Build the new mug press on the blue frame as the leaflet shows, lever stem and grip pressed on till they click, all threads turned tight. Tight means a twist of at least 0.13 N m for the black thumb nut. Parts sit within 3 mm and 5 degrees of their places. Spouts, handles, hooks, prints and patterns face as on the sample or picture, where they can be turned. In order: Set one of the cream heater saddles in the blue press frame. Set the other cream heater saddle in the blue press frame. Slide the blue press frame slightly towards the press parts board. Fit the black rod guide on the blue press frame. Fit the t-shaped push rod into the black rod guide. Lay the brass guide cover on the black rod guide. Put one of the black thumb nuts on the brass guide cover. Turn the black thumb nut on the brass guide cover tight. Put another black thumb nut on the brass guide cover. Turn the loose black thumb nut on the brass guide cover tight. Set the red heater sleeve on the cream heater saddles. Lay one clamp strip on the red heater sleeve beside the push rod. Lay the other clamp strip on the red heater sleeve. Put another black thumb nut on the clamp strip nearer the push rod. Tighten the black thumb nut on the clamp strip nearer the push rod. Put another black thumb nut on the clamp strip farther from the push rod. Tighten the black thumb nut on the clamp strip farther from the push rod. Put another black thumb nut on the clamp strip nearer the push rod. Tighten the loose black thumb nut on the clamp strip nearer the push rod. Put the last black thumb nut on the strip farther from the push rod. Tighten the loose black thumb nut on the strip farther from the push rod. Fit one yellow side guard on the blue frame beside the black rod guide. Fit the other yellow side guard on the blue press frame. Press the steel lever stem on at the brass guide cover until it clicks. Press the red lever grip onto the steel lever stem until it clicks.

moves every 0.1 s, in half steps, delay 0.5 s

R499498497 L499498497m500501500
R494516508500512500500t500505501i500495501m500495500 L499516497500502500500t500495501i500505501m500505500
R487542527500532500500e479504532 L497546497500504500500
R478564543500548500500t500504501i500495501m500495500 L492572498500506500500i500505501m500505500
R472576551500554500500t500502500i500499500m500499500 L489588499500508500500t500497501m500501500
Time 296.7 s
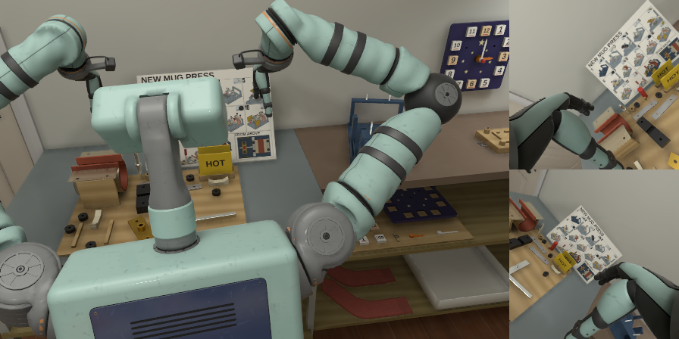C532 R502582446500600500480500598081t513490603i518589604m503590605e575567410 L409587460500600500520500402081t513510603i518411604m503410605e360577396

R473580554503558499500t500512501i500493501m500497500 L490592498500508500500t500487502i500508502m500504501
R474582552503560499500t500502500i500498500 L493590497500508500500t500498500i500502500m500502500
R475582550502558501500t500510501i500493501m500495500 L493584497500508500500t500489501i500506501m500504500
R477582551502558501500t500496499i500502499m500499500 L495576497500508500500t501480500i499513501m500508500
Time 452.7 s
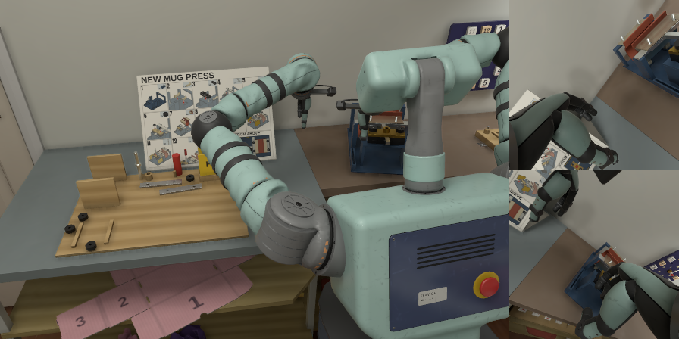C532 R567626489499600500520501598022t513515590i514563591m505537562e632561461 L530626515499600499494499400060t513497604i518425605m504425605e470598444

B505564519
B505563518
B505560517
B504554516
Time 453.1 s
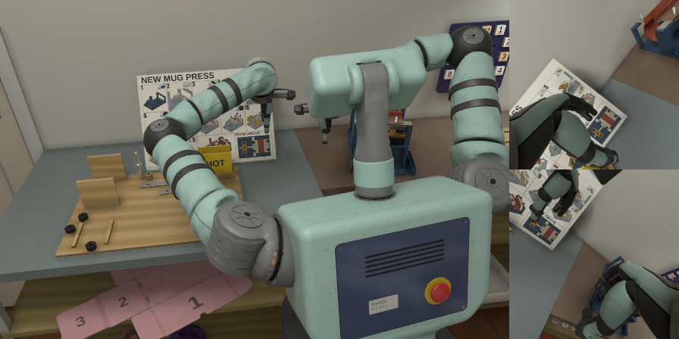C532 R538625484500600500516500599022t513515590i514563591m505537562e607560460 L501625509500600500499500400060t513497604i518425605m504425605e446597437

B503547514
B503538511
B503528508
B502517505
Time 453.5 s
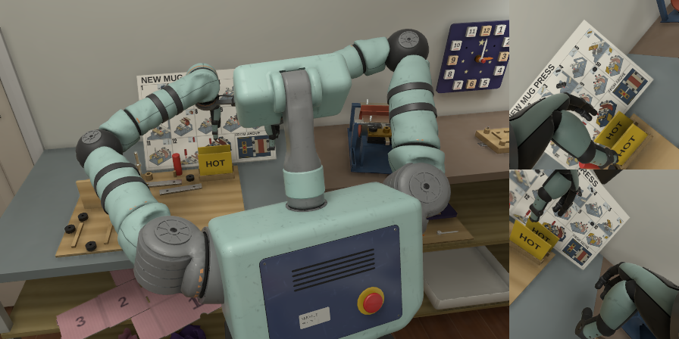C532 R503625478500600500511500599022t513515590i514563591m505537562e574560458 L465625500500600500504500400060t513497604i518425605m504425605e414597425

hold
hold
hold
hold
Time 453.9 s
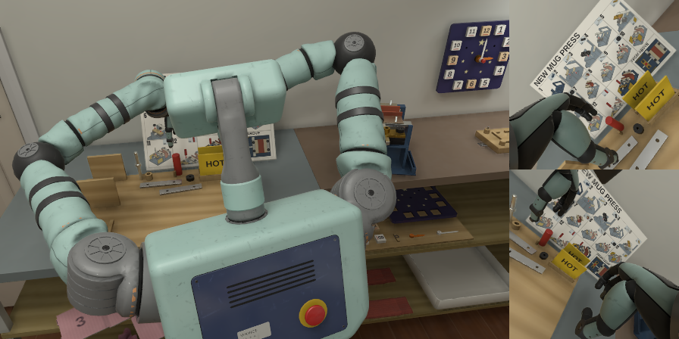C532 R477625471500600500506500600022t513515590i514563591m505537562e549560454 L437625492501600500509500400060t513497604i518425605m504425605e390597415

hold
hold
hold
hold
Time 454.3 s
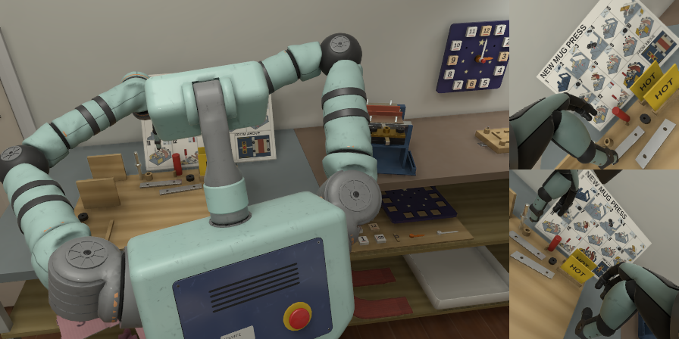C532 R472625470500600500505500600022t513515590i514563591m505537562e543560454 L432625491500600500509500400060t513497604i518425605m504425605e385597413

hold
hold
hold
Lt500502500i499497500m500505499
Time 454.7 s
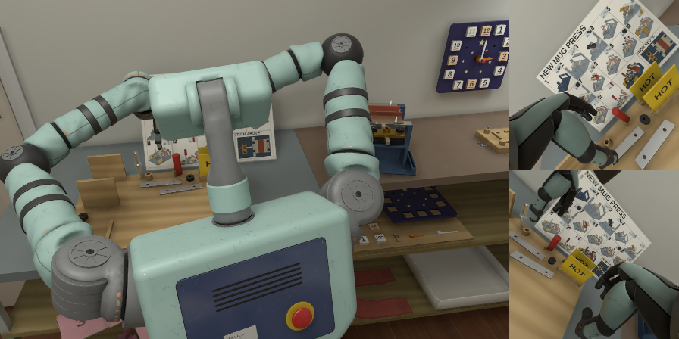C532 R472625470500600500505500600022t513515590i514563591m505537562e543560454 L432625491500600500510500400060t513497604i518425605m504425605e385597413

Lt500506500i498493500m500519492
Lt500510500i496489500m501535474
Lt500511499i496489499m501532462
Lt500508499m502519467
hold
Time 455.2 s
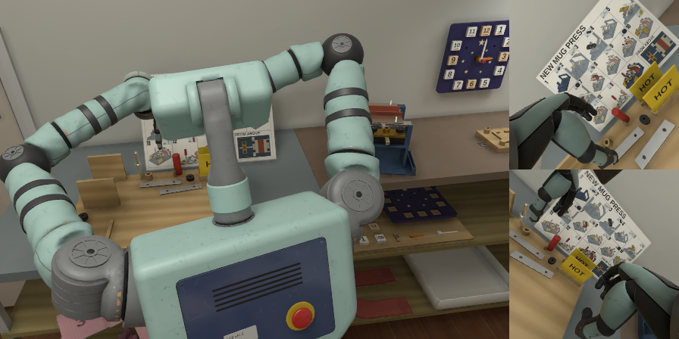C532 R472625470500600500505500600022t513515590i514563591m505537562e543560454 L432625491500600500509500400060t513497604i518425605m504425605e385597413

Lm500501493
hold
L501500498t500497501i499503501
L496510500t500492501i499508498
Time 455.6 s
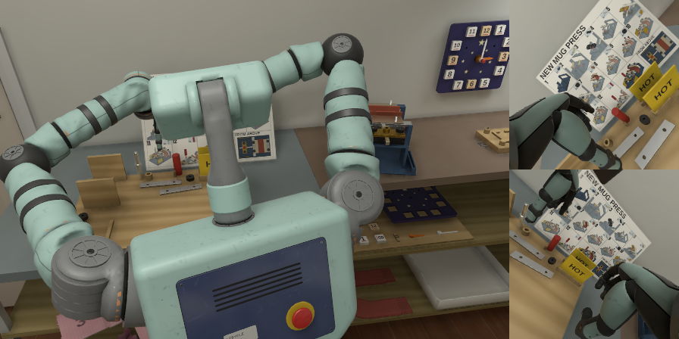C532 R472625470500600500505500600022t513515590i514563591m505537562e543560454 L432625491500600500509500400059t513506604i515413605m504458582e385597413

L492520503t500490497i500512493
L490524507t500488492i500512489
L489526506t500489488i500510488
L489526506500498500500t500490488i500510492
